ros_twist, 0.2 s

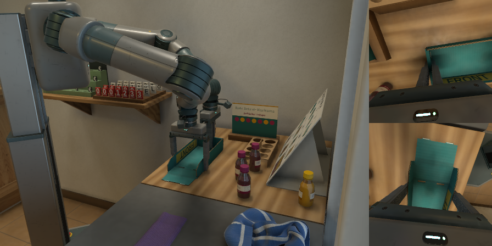R 460 -233 17, 1 0 -100, -72 70 -1, 123. L 610 -87 20, 0 0 -100, -71 -71 0, 9. Base. Camera 108 -1286 561, 29 90 -32, 95 -31 -4

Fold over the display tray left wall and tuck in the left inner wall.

right_twist: {linear: {x: 0.002, y: 0.001, z: 0.000}, angular: {x: 0.01, y: 0.01, z: -0.01}}
right_gripper: {position: 0.128}
left_twist: {linear: {x: -0.005, y: 0.002, z: 0.016}, angular: {x: 0.00, y: 0.00, z: 0.00}}
left_gripper: {position: 0.008}
cmd_vel: {linear: {x: 0.000, y: 0.000}, angular: {z: 0.00}}
